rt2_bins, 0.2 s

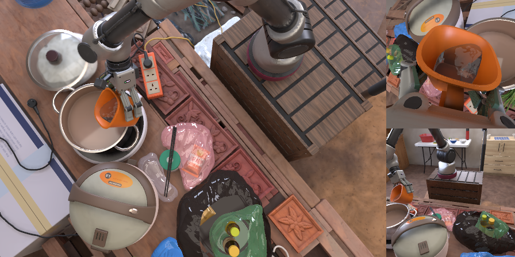R 746 -218 265, 38 45 -81, 3 -88 -47, 91. Camera 730 100 1308, -9 -13 -99, -78 62 -1

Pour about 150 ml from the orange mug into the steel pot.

0 129 127 129 136 141 128 70
